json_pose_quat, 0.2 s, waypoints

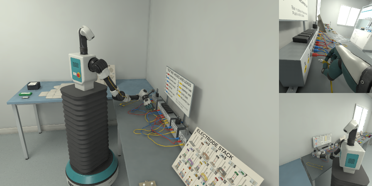R 390 -499 44, 4 -60 -80, -81 -49 32, 0, tips 17 36 106, 19 55 109, 7 46 61, -11 43 55, -22 42 50. Base. Camera -957 -1332 846, 74 56 -37, 61 -79 4
{"arm": {"position": [0.390, -0.499, 0.044], "rotation": [0.272, 0.847, -0.427, 0.163], "gripper": 0.000, "thumb": [0.017, 0.036, 0.106], "index": [0.019, 0.055, 0.109], "middle": [0.007, 0.046, 0.061], "ring": [-0.011, 0.043, 0.055], "little": [-0.022, 0.042, 0.050]}, "base": [0.000, 0.000, 0.000]}

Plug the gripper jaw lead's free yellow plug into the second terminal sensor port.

{"arm": {"position": [0.397, -0.506, 0.039], "rotation": [0.284, 0.835, -0.446, 0.152], "thumb": [0.017, 0.047, 0.100], "index": [0.021, 0.043, 0.101], "middle": [0.007, 0.046, 0.062], "ring": [-0.011, 0.044, 0.055], "little": [-0.022, 0.043, 0.050]}}
